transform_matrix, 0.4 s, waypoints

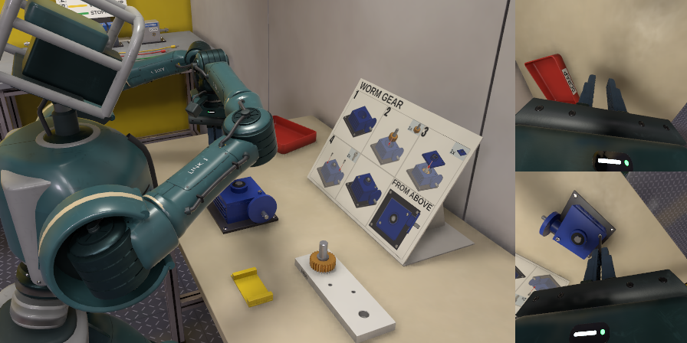R 347 205 155, 0 0 -100, -81 59 -1, 4. L 436 411 130, 29 1 -96, -94 17 -28, 22. Base. Camera 29 -831 666, 33 82 -47, 92 -38 -2
right matrix: -0.587 -0.810 0.005 0.347 -0.810 0.587 -0.002 0.205 -0.001 -0.005 -1.000 0.155; gripper: 0.004
left matrix: -0.165 -0.944 0.287 0.436 -0.985 0.174 0.007 0.411 -0.057 -0.281 -0.958 0.130; gripper: 0.022
base: 0.000 0.000 0.000

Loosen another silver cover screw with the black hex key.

right matrix: -0.989 -0.146 0.002 0.347 -0.146 0.989 -0.006 0.205 -0.001 -0.006 -1.000 0.178; gripper: 0.000
left matrix: -0.165 -0.944 0.287 0.436 -0.985 0.174 0.008 0.411 -0.057 -0.281 -0.958 0.131
